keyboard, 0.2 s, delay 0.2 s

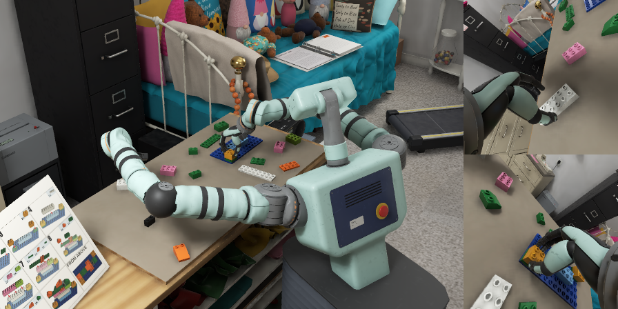R -9 1043 1699, 0 100 0, -80 0 59, 27, tips 13 20 104, 20 60 106, 5 60 105. L -329 1033 1549, 1 100 0, 6 0 -100, 50, tips 13 -8 104, 20 -71 105, 6 -71 105. Base. Camera 1092, 0 53 85, 100 1 0

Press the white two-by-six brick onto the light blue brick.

R> d1 f5 x16 thumb 0 3 -1 middle -1 -2 0 L> x1
